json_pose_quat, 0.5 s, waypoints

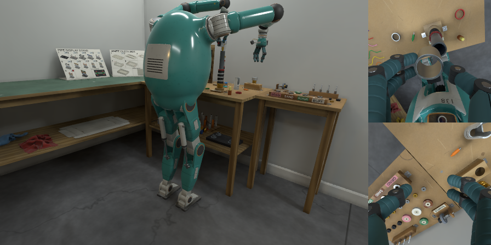R 536 -282 1019, 0 0 -100, 63 78 0, 51, tips 0 -35 146, 12 33 147, -12 34 147. L 378 -51 1140, 0 1 -100, -36 -93 -1, 34, tips 0 26 145, 12 -25 146, -12 -26 146. Base. Camera -1064 -870 1074, 75 58 -32, 63 -78 3
{"right": {"position": [0.536, -0.282, 1.019], "rotation": [0.001, -0.332, -0.943, 0.002], "gripper": 0.051, "thumb": [0.000, -0.035, 0.146], "index": [0.012, 0.033, 0.147], "middle": [-0.012, 0.034, 0.147]}, "left": {"position": [0.378, -0.051, 1.140], "rotation": [0.006, -0.983, 0.182, -0.001], "gripper": 0.034, "thumb": [0.000, 0.026, 0.145], "index": [0.012, -0.025, 0.146], "middle": [-0.012, -0.026, 0.146]}, "base": [0.000, 0.000, 0.000]}

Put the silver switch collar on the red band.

{"right": {"position": [0.536, -0.281, 1.018], "rotation": [0.002, -0.332, -0.943, 0.002], "thumb": [0.000, -0.035, 0.145], "index": [0.012, 0.034, 0.147]}, "left": {"position": [0.376, -0.071, 1.127], "rotation": [0.005, -0.982, 0.190, -0.002], "gripper": 0.019, "thumb": [0.000, 0.017, 0.143], "index": [0.012, -0.018, 0.145], "middle": [-0.012, -0.019, 0.145]}}
